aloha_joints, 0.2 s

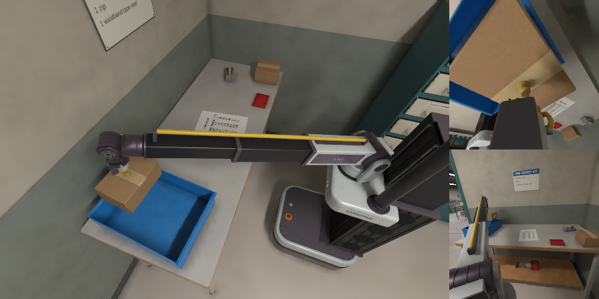R joints -30 104 272 272 -6 -99 -30, 938 482 246, 12 -4 -99, 84 -52 13, 0. Torso joints 552. Camera 446 760 943, 21 -58 -79, -94 -34 0
[-0.516, 1.814, 0.272, 0.272, -0.096, -1.725, -0.524, 0.00, 0.552]

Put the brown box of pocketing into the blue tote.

[-0.540, 1.769, 0.274, 0.274, -0.107, -1.709, -0.492, 0.00, 0.552]
